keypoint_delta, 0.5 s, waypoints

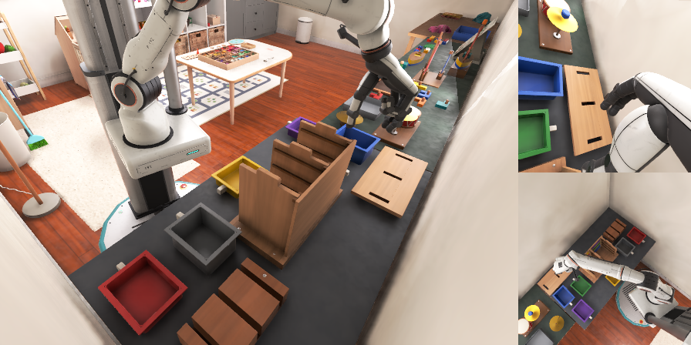R 339 380 670, -10 99 -13, 98 12 18, 100, tips 21 5 176, 33 127 178, 9 127 178, -14 57 93, -31 56 85. Base. Camera 632, 4 66 75, 100 -6 0

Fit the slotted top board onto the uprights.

R589588512505508595502496461t500500500i500500500m500500500r500500500l500500499 B500500500
